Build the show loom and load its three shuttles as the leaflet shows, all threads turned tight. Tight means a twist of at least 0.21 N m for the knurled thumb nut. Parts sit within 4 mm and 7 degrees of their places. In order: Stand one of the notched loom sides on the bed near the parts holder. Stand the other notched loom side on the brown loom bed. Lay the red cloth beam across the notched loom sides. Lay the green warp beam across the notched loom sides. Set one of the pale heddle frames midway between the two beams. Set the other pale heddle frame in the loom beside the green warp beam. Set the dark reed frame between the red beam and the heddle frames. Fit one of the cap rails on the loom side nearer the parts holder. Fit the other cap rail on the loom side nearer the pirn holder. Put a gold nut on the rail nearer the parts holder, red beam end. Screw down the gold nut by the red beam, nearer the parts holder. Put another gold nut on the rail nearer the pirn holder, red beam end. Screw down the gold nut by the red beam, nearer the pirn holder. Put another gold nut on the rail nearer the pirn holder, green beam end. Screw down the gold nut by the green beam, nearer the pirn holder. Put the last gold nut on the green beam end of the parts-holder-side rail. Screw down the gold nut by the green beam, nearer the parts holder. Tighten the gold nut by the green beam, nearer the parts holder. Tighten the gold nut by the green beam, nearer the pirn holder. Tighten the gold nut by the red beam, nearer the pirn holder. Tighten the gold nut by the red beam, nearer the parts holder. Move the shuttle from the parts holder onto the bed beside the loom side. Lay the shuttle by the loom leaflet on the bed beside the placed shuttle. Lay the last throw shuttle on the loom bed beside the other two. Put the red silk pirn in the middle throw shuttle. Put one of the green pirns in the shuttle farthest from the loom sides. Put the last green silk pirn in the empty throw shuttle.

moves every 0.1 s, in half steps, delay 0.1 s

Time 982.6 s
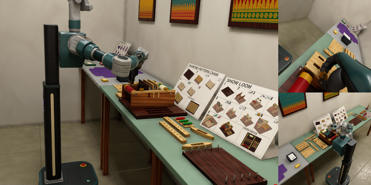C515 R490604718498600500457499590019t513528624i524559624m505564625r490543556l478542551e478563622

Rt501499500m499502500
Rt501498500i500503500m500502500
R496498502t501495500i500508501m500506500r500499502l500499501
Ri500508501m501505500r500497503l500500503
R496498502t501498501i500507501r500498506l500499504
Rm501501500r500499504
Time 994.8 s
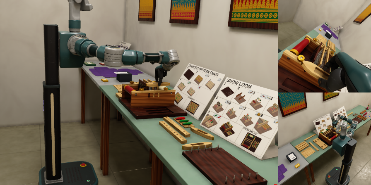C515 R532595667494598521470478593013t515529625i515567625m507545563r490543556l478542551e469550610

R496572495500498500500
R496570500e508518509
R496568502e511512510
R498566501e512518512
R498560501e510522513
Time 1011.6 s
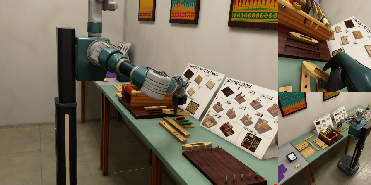C515 R554621628502599512517488598013t515527624i515565625m507545563r490543556l478541551e518564524

R448492577500464500500e539518555
R448492577500462500500e540518561
R448492577500462500500
R451496574500464500500
R454506566501468502500
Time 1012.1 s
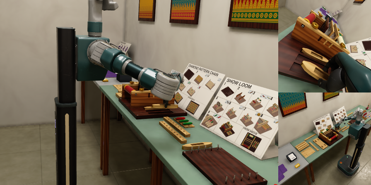C515 R541619647498599512484488598013t515527624i515565625m507545563r490543556l478541551e528568540

R466518547502476499500
R481528526502488499500
R492524508
R496512502500500500500
hold
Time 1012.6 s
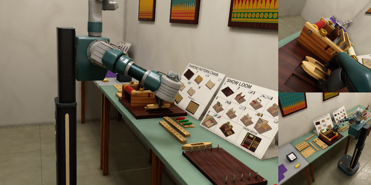C515 R534624658496599512467487594013t515527624i515565625m507545563r490543556l478541551e532574550

R498500501
hold
R498500501
R496502502497500499500
R497506503496498500500
R497510503
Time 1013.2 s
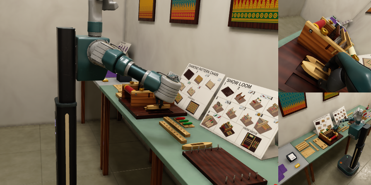C515 R534624658496599511467488594013t515527624i515565625m507545563r490543556l478541551e532574550

R498512501
R498512501
R498510501
R496510502
R496510502
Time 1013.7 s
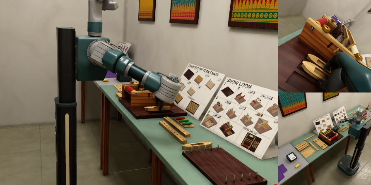C515 R534627658496599510466489594013t515527624i515565625m507545563r490543556l478541551e532575551

R496510502
hold
R498502501
R498500501
hold
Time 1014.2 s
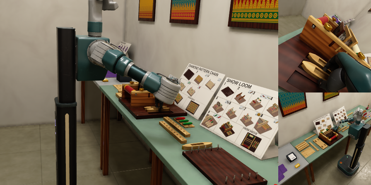C515 R534629658496599510466489594013t515527624i515565625m507545563r490543556l478541551e532576552

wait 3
R498502501
hold
hold
Rt500505499i501495499
Rt500499500i500499500
Ri500501500
Rt500498500i500502500
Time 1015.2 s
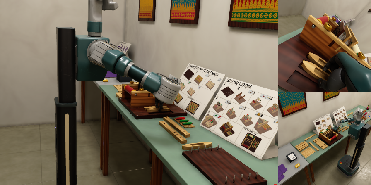C515 R534629658496599510466489594014t515527624i515566626m507545563r490543556l478541551e532576552

Rt500497500i500503500
hold
hold
Rt500497500i500503500
Ri500504500
hold
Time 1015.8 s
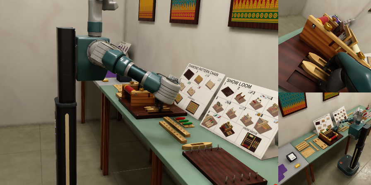C515 R534629658496599510466489594016t516525624i515567625m507545563r490543556l478541551e532576552

R498492501t500497501i499504501
R496478502i499505501e506484498
R499464492t500500501
R504456474t500502500i500501500m500499502r500499501l500499501
R516464447i500499500m500499506r500499502l500499504
